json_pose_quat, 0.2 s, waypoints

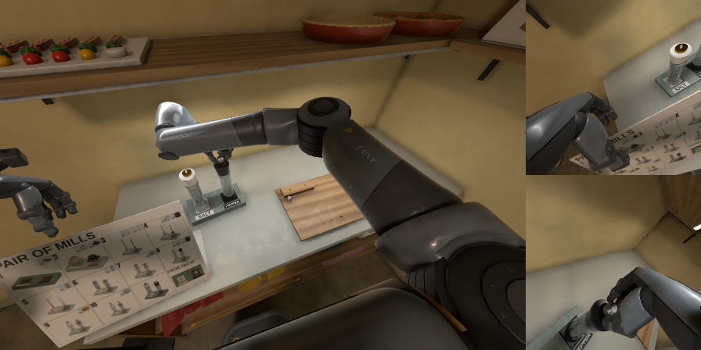R 628 -4 265, 1 0 -100, 43 -90 0, 22, tips 16 27 124, 25 66 125, 6 65 125, -14 43 57. L 433 356 337, -34 -9 -94, -90 -26 35, 59, tips 17 -9 124, 27 -85 125, 6 -85 125, -16 -85 121. Base. Head -16 47. Camera 126 -22 684, 66 -19 -73, -28 -96 0
{"right": {"position": [0.628, -0.004, 0.265], "rotation": [0.001, 0.976, 0.218, 0.002], "gripper": 0.022, "thumb": [0.016, 0.027, 0.124], "index": [0.025, 0.066, 0.125], "middle": [0.006, 0.065, 0.125], "ring": [-0.014, 0.043, 0.057]}, "left": {"position": [0.433, 0.356, 0.337], "rotation": [0.138, 0.786, -0.592, -0.110], "gripper": 0.059, "thumb": [0.017, -0.009, 0.124], "index": [0.027, -0.085, 0.125], "middle": [0.006, -0.085, 0.125], "ring": [-0.016, -0.085, 0.121]}, "base": [0.000, 0.000, 0.000], "head": [-0.280, 0.820]}

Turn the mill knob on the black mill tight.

{"right": {"position": [0.628, -0.005, 0.265], "rotation": [0.001, 0.927, 0.376, 0.003], "gripper": 0.028, "thumb": [0.016, 0.024, 0.124], "index": [0.025, 0.070, 0.125], "middle": [0.006, 0.069, 0.125], "ring": [-0.014, 0.042, 0.059]}, "left": {"gripper": 0.060}}
